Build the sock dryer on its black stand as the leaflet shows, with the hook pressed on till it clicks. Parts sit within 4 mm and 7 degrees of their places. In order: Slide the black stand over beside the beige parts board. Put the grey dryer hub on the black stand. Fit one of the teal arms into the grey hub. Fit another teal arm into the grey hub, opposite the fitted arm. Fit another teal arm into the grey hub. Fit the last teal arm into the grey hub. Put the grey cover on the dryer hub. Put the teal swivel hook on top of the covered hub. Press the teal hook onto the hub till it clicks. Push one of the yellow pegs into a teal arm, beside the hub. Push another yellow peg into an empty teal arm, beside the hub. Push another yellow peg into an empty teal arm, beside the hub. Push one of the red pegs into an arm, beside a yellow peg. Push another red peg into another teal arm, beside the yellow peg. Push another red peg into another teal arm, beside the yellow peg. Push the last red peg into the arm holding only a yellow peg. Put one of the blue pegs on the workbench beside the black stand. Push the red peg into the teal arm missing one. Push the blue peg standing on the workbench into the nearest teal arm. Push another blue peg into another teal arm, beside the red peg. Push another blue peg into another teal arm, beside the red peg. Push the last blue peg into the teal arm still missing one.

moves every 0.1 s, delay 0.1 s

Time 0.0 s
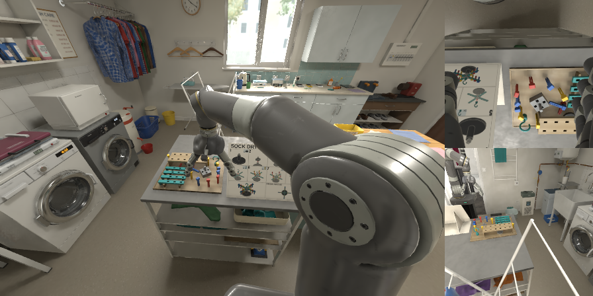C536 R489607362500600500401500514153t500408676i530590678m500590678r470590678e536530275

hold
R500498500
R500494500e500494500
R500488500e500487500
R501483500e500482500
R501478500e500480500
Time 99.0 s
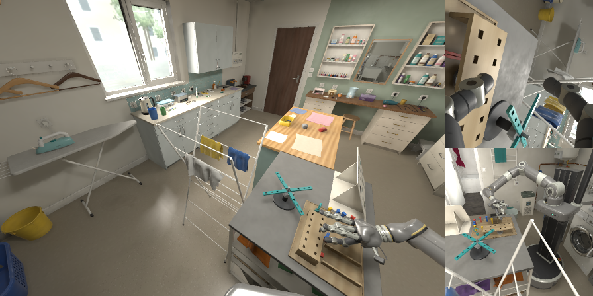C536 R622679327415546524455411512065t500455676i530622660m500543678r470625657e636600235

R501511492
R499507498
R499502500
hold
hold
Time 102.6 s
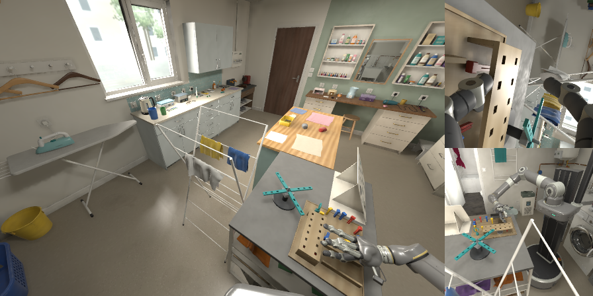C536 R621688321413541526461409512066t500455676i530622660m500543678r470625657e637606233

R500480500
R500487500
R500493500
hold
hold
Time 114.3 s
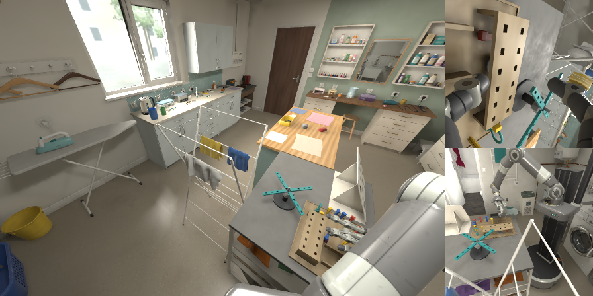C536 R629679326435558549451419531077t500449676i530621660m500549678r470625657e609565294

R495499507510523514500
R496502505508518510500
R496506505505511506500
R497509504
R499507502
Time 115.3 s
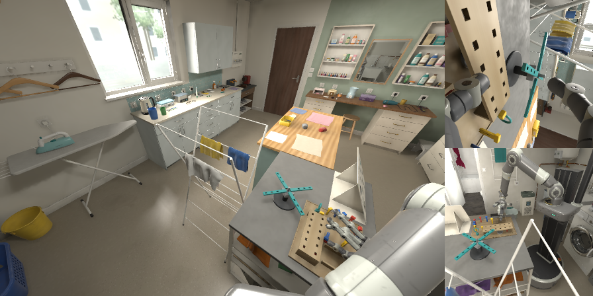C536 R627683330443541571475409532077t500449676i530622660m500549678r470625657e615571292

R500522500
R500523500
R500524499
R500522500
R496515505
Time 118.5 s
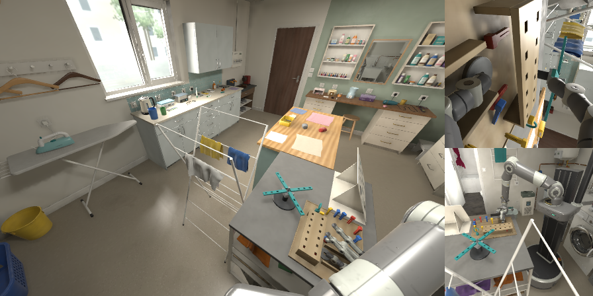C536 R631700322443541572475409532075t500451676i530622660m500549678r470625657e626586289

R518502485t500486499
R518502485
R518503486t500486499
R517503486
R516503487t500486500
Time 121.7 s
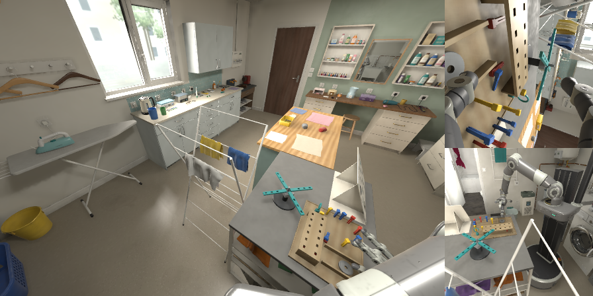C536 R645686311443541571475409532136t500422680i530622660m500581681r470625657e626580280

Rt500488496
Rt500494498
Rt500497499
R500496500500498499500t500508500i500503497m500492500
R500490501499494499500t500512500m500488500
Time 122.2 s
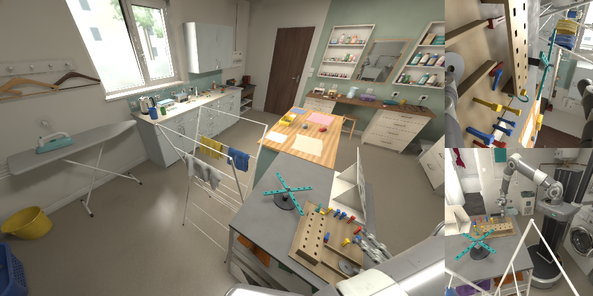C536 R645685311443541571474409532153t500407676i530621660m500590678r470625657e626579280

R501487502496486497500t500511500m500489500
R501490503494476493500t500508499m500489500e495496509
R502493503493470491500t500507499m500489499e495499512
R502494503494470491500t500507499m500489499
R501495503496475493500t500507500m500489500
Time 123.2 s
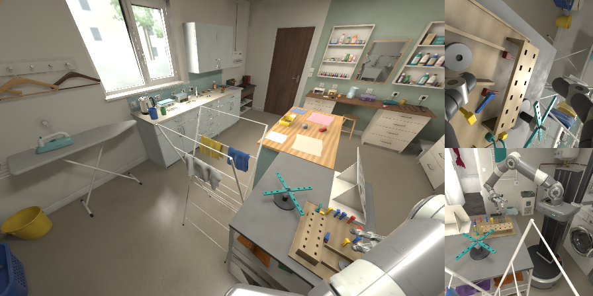C536 R646679311424563512437423509095t500434676i530620661m500552678r470625657e620577292

R499504503500469489500t500510500m500490490e484492519
R499504503501467488500t500510500e480487519
R499504502503466488500t500510500e476483518
R498504502504466488500t500509498e473479514
R497504502506466489500t500511491e472476509
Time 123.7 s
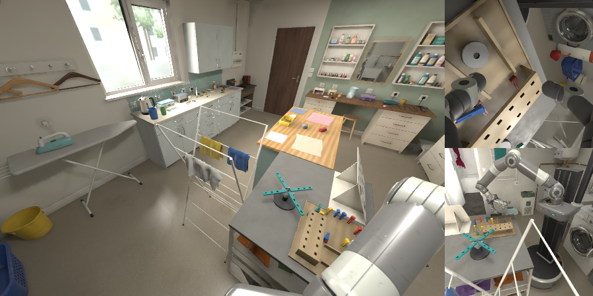C536 R646682311444578473430438464069t500447676i530620661m500539668r470625657e608570301

R497504501507466490500t500507496m500496499e472474504
R498504500508466491500t500511500i500501499m500484495r500497502
R498504500509466492500t500502496i500504496m500501500r500500499
R497504500510467494500t500506497i500504497m500496499r500499500
R497504499511467495500t500512494i500501499m500488496r500495504
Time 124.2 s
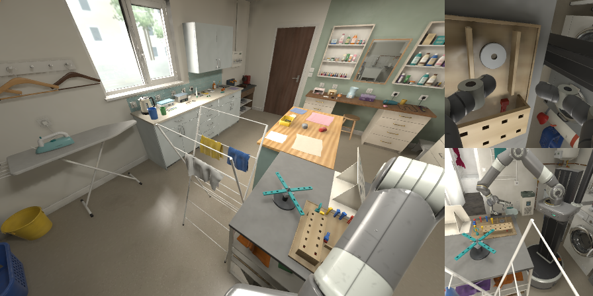C536 R646685311481591462461458418050t500460670i530619662m500533666r470623658e595556299

R498504498512467497500t500498496i500505496m500506501r500502499
R498504498512467499500e492479474
R499505498512467500500
R500505498513467501500m500505501
R500504498512469503500
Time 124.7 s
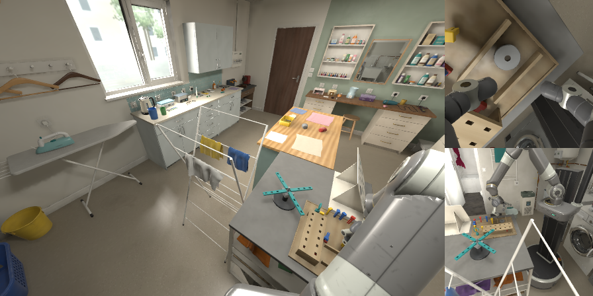C536 R646688311503598480521479404056t500459665i530624657m500539667r470625657e590546286

R500504497510471504500
R501507498508476504500
R500512499506485503500
R500515499503493502500
R500515499501497501500
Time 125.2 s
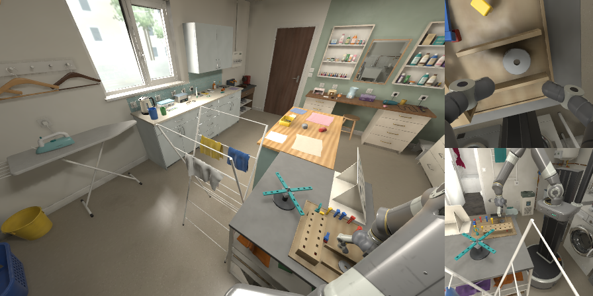C536 R646693311503600496561495421058t500458665i530625657m500539667r470625657e596546278

R500510500
hold
hold
hold
R500509500
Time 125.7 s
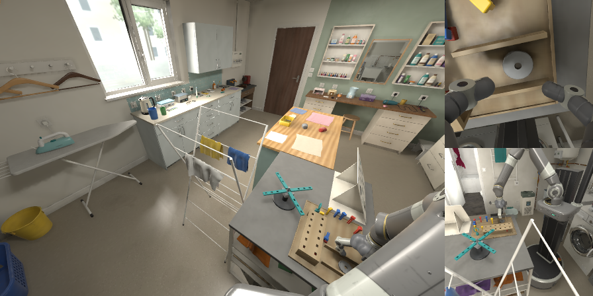C536 R646697311502600497563496422058t500458665i530625657m500539667r470625657e598547278

R500518500
R500523500e514513505
R499523499
R499522499
R500521500
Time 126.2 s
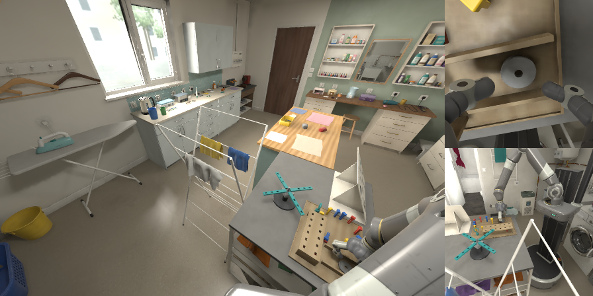C536 R645708311502600497562496422058t500458665i530625657m500539667r470625657e605554282

R500518500
R500513499
R500506500
Rt500501500
hold
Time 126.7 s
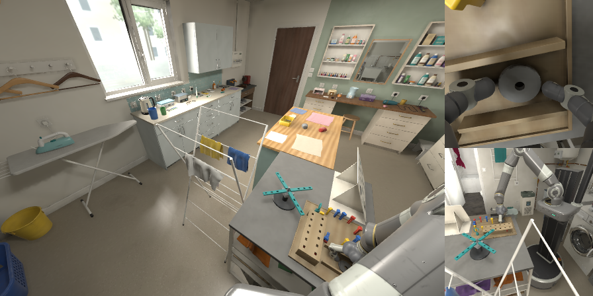C536 R646714311502600497563497422058t500459664i530625657m500539667r470625657e608557284

R500502499
Rt500499501
Rt500498502
hold
Rt500500501m500497496
Rt500505494m500495493
R499503499m500495494
R500503499m500496496
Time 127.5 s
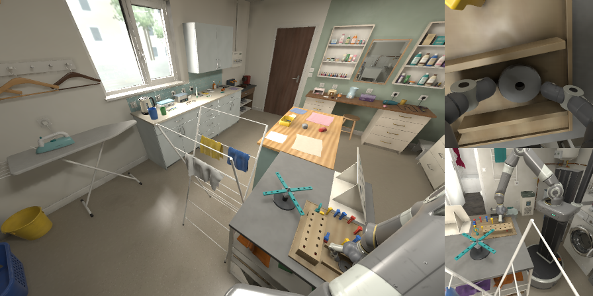C536 R646714310502600497562497422050t500462662i530625657m500535662r470625657e608558284

R500501500m500501499
Rt500498504i500499500m500499500
Rt500499505i500495504m500496499r500496503
R500498500i500493506r500492507
R500496500t500503499i500492506m500494499r500493506
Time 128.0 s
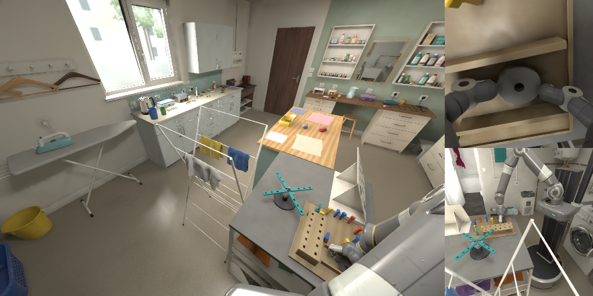C536 R646715310502600497562496422048t500462662i530622659m500533660r470622659e607558284

R500495501t500505496i500492506r500492506
R499493501t500505495i500492506r500493505
R499484501t500504496i500492505r500493505
R499474502500499500500t500503497i500492505r500492505
R495468513500498500500i500492505m500495498
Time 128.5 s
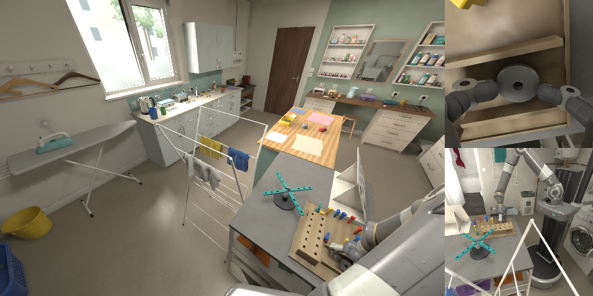C536 R645707311502600497563496422045t500464659i530608669m500532661r470610669e603553282

R489468526500497500500i500493504r500495503
R483474541500496500500i500494503r500495503e482490508
R478480552499496501500e485496515
R476483556499496501500e486500521
R476484557500496500500e486501521
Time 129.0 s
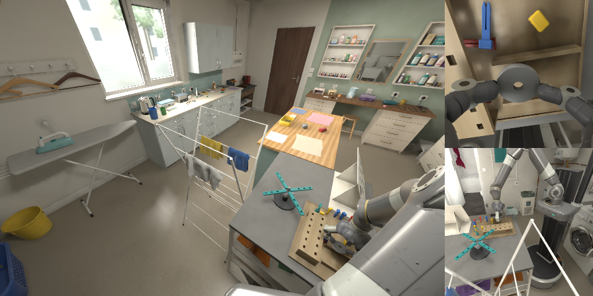C536 R637694331502600497568496426045t500464658i530600673m500532661r470603673e593548288

R476484556500496500500
R476484556500496500500
R476484557501496500500
R476484557501496500500
R476484556500496500500
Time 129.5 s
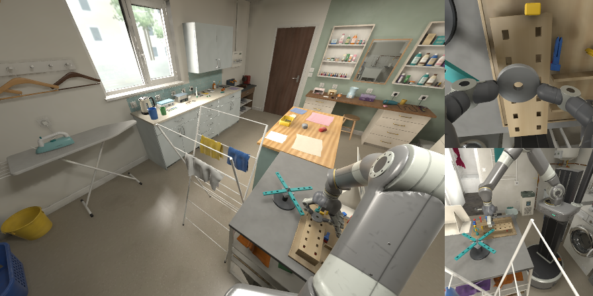C536 R623685363503600497573496432045t500464658i530600673m500532661r470602673e586551301

R476484556500496501500e495513523
R477484556501495500500e495515523
R477484554501495500500e492516525
R479487548500496500500e492516524
R483490539
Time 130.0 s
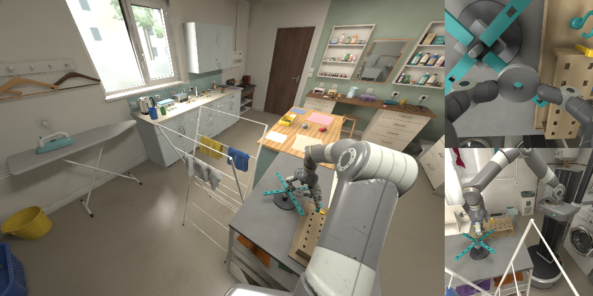C536 R610675393503600497578496438045t500464658i530600673m500532661r470602673e581559315

R489499526501499500500
R495508514501499500500
R499512505
R500511501
R500507500
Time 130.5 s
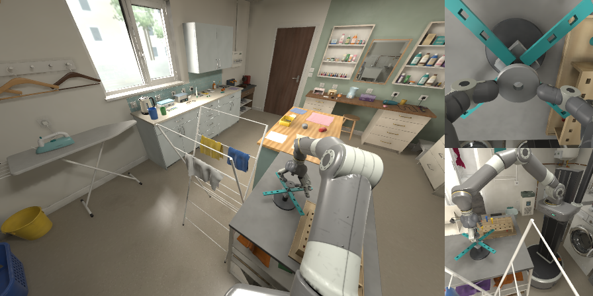C536 R606678403503600497580496440045t500464658i530600673m500532661r470602673e580565320

hold
R500500500
hold
hold
R500503499500500502500
R500507498500500503500
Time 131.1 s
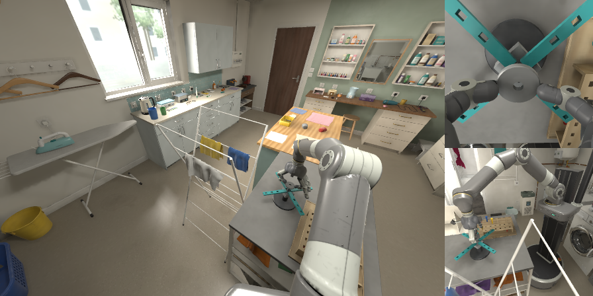C536 R606680403502600497580497440045t500464658i530600673m500532661r470602673e581565321

R501510498500500503500
R500511499
R500512500
R500512500
R500511500
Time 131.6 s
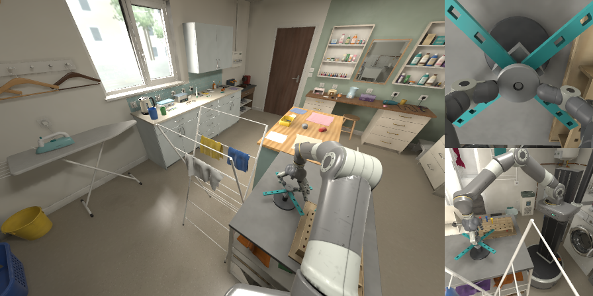C536 R606685403499600497580499440045t500464658i530600673m500532661r470602673e583568322

R500509500
R500506500
Rr500499500
Rt500501500m500498500
Rt500500501m500501500r500501500
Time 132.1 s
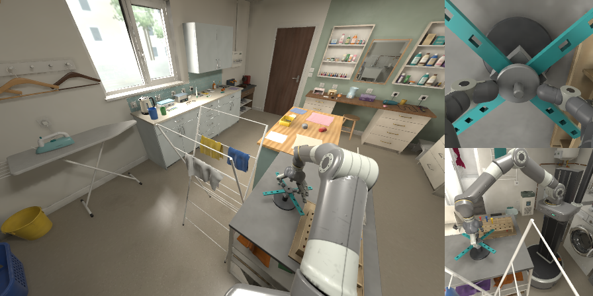C536 R606689403499600497580499440045t500464659i530600673m500532660r470602673e583570323

Rt500499502m500502500
Rt500497506m500504501
Rt500496507m500505504r500499500
Rt500494509i500510494m500508510r500508494
Ri500515491m500506508r500513492
Rt500499501i500515491r500516489
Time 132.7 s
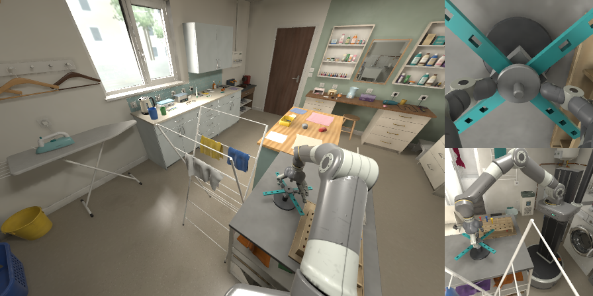C536 R606689403499600497580499440059t500458667i530605671m500540668r470606670e583570323

Rt500500499i500512492m500500501r500513490
Ri500510492r500509492
Rt500501498i500508494r500506495
Rt500500499
hold
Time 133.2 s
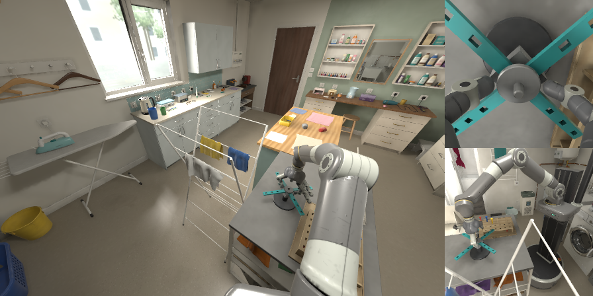C536 R606689403499600497580499440061t500457668i530624657m500541670r470624657e583570323

hold
R500490499
R501481499
R502482498
R503488498
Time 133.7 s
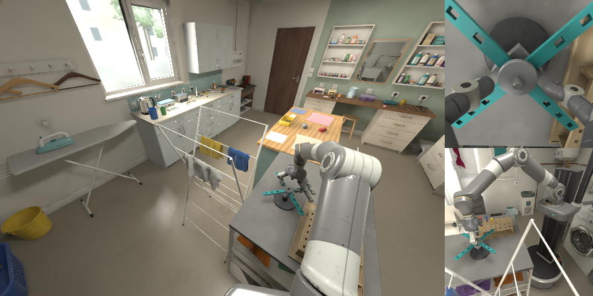C536 R606683403499600498580499440061t500457668i530624657m500541670r470624657e583567321

R503494500
R501498500
hold
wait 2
Rt500493505m500506504
Rt500477510m500522509
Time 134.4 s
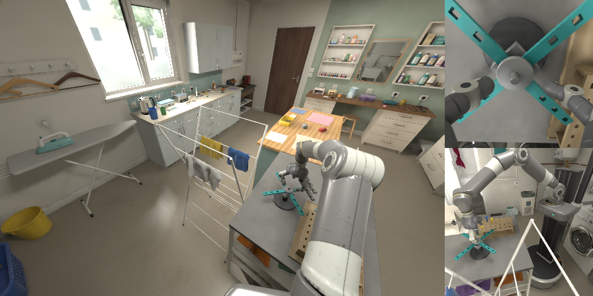C536 R607681403499600497580499440069t500453671i530624657m500546673r470624657e583566321

Rt500465510m500537509
Rt500459503m500534504
Rm500527499
Rm500514498
Rt500494499
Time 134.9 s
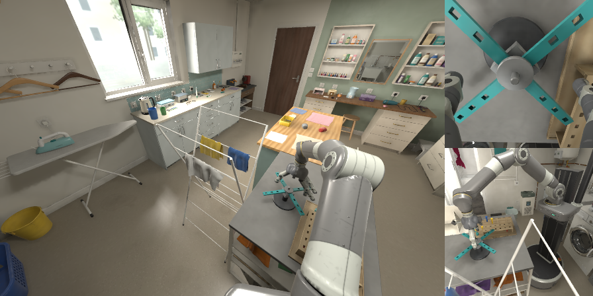C536 R607681403499600497580499440153t500410676i530624657m500589678r470624657e583566321

hold
R502499499t500503500m500496500
R510497495t500511500m500488500e506500496
R520494490499500499500t500511499m500488500e509498492
R533489483499499498500t500510499m500489499
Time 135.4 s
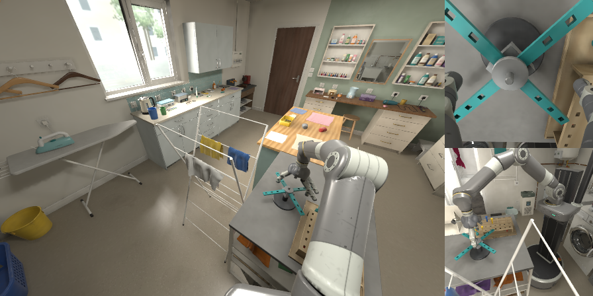C536 R612680400500600497580498440139t500417677i530624657m500580679r470624657e585566319

R542485479499499497500t500508499m500489499
R546484476499500497500t500507500m500489500
R547486476499500497500t500506500m500488500
R546491477499499497500t500507500m500487501
R543497479t500507499m500488500
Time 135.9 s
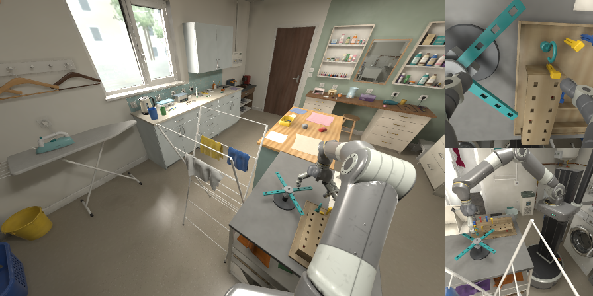C536 R636672388505600495580493441111t500428676i530624657m500562678r470624657e591562312

R533509483499500498500t500508500m500488500e516508495
R523522488t500508500m500488500
R513529494t500509500m500488500
R507529497t500510500m500488500
R502523499t500510500m500488500
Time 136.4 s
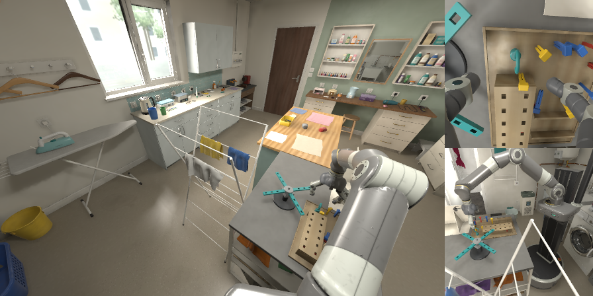C536 R648683382507600494580491441081t500439676i530624657m500544678r470624657e598568311

R500515500t500510500m500488500
R499507500t500509500m500488500
Rt500511500m500488500
Rt500511500m500488500
Rt500512500m500494500
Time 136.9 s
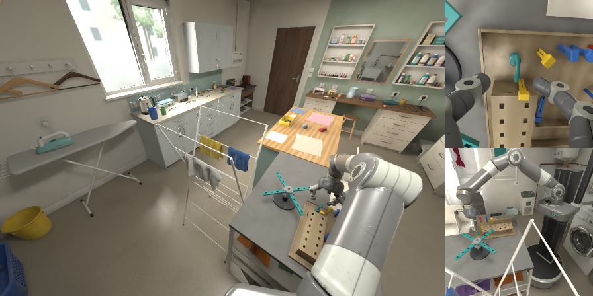C536 R648688382507600494580491441045t500455676i530624657m500524678r470624657e598570313

Rt500512500m500494500
Rt500513500m500496500
Rt500513500
Rt500513500
Rt500503499m500495499
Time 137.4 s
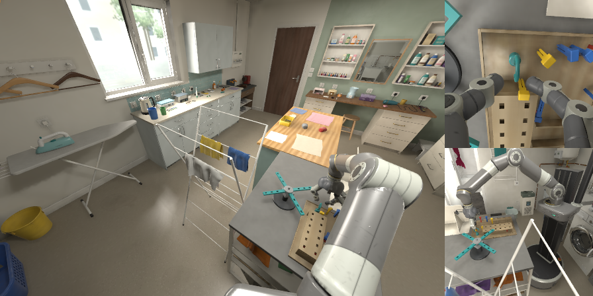C536 R648688382507600494580491441025t500472676i530624657m500519678r470624657e598570312

R500504500t500511496i500497502m500482493r500497503
R500512500t500503499i500500499m500499499r500500499
R500517501t500511497i500497502m500489495r500498502
R500516501t500499502i500503498m500510504r500502498
R500511500t500500502
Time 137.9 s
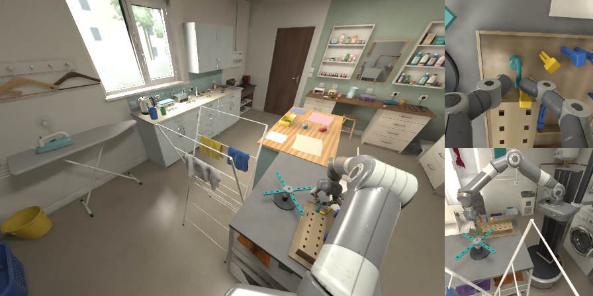C536 R648694382507600494580491441005t500481674i530623658m500509675r470624658e599573314

Rt500498502
Rm500504501r500503497
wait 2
Rt500505500m500494500r500503497
hold
Rt500505500m500494500
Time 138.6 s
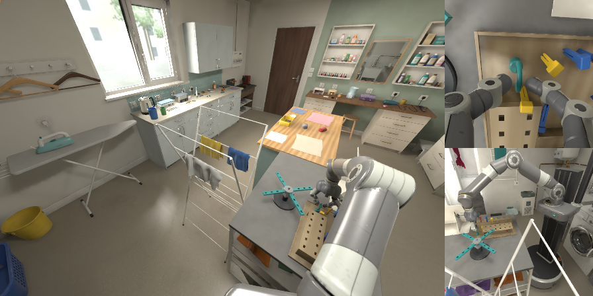C536 R648695382507600494580491441010t500482676i530625657m500515679r470621660e599574314

Rt500505500m500494500
Rt500505500m500494500
Rt500501500m500498499
Rt500510495i500498502m500483491r500502498
Rt500521489i500494505m500466480r500499501
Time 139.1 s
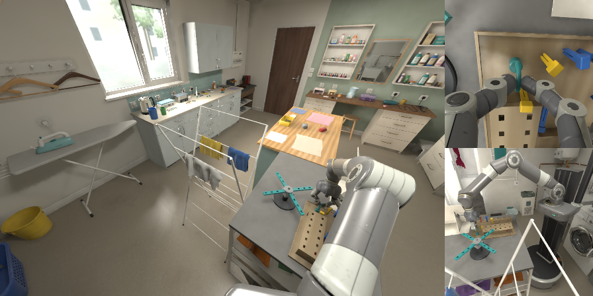C536 R648695382507600494580491441004t500485676i530625657m500512679r470621660e599573314

Rt500530482i500491508m500456469r500495504
Rt500529483i500492507m500457470r500493505
R500499500t500528484i500492506m500456470r500492506
R500497500i500492506r500492505
R500492500i500494504r500492505
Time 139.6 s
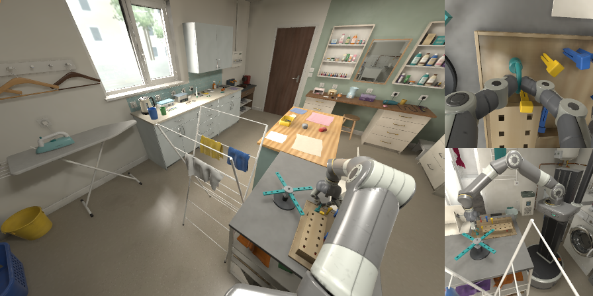C536 R648695382507600494580491441000t500487674i530612668m500510677r470612667e599573314

R500483500500498500500r500493504
R495475503500495500500r500493504
R484471508500490500500r500493504
R471470513500484500500e487482495
R461468519499479500500r500496502e484481496
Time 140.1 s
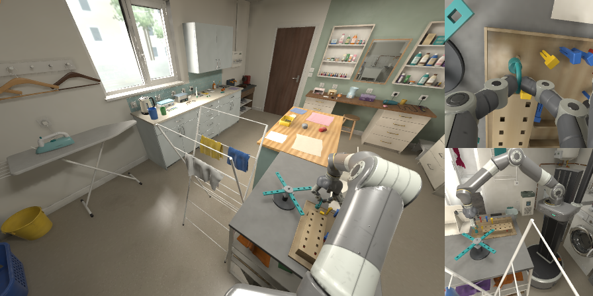C536 R642681385508600496589491454000t500487674i530604673m500510677r470600674e595565311

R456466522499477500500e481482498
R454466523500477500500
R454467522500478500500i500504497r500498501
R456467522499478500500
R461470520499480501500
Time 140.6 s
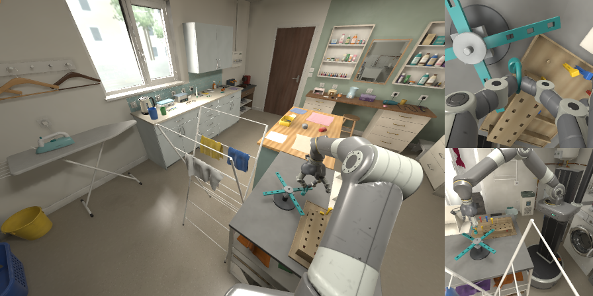C536 R619664397510599499599490492000t500487674i530603673m500510677r470598675e583557311

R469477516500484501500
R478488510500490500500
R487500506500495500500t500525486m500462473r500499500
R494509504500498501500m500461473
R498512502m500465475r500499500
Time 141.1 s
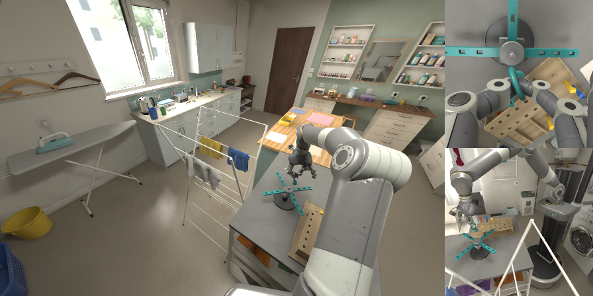C536 R606657403510600501598490514000t500491673i530602674m500506676r470596676e580555312

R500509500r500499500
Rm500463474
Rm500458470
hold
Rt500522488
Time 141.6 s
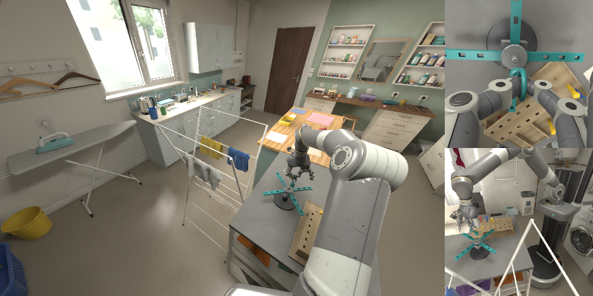C536 R606660403509600501598491515000t500494672i530602674m500508678r470595676e580556312

R500501500501500500500
R499503500504500500500
R499505499506500499500
R499504498507500499500m500457469e504492487
R498505499508500500500
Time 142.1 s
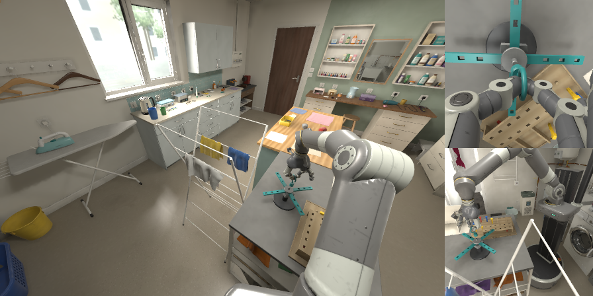C536 R605662403510599507598489514000t500494672i530602674m500508678r470595676e581554309

R499505499508500500500
R498504499507500500500
R498504499506500500500m500457469
R499503500505500500500
R500501500
